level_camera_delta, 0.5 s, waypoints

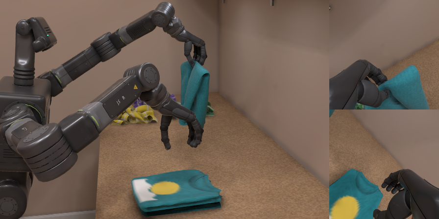R 26 393 1064, 0 100 0, 93 0 37, 52, tips 15 13 124, 21 80 125, 4 80 125, -13 81 122, -27 83 110. L 107 257 1515, 5 100 1, -97 5 -25, 4, tips 13 -39 123, 21 -57 126, 4 -58 126, -13 -53 123, -28 -54 109. Base. Camera 576, -1 27 96, 100 4 0

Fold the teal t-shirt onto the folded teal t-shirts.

R500500499500500500499t500500500i500500500m500500500r500500500l500500500 L500499499500500500496t504482493i499512495m500507497r500501499l500499500 B472361501
